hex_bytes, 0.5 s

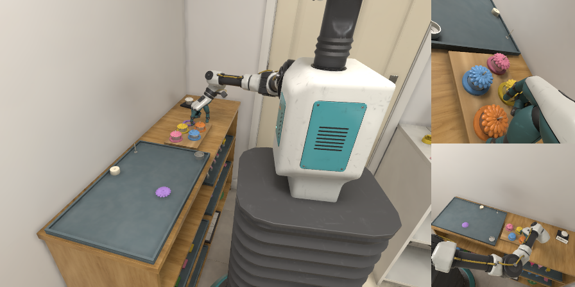R -61 583 1169, -1 100 -1, -88 -1 -47, 47, tips 14 4 125, 15 89 125, 7 43 74, -10 41 65, -22 39 59. Base. Camera 650, 2 52 85, 100 -4 0

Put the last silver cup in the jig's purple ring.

90EB9C6BA80C7FAB9BA4D8038668018027828018008008008007FD80C800800800800800800
